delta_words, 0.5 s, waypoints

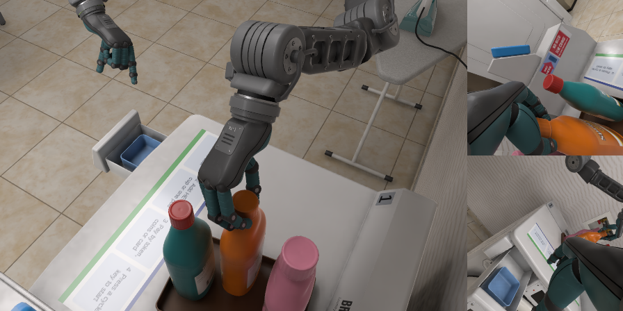R -286 629 741, -13 91 -39, 87 -8 -48, 66, tips 15 -8 124, 15 102 125, 6 43 74, -10 40 66. L 7 489 281, 26 92 -30, 73 1 69, 28, tips 14 -21 124, 20 -64 126, 4 -64 126, -12 -57 122. Camera 1742, 0 79 61, 100 0 0

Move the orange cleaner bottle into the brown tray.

R left 1 tipaway 0 close 1t500500500i500500500m500500500r500501499 L left 12 down 30 near 26 tipnear 1 close 14t500469490i500521492m500510495r500500499
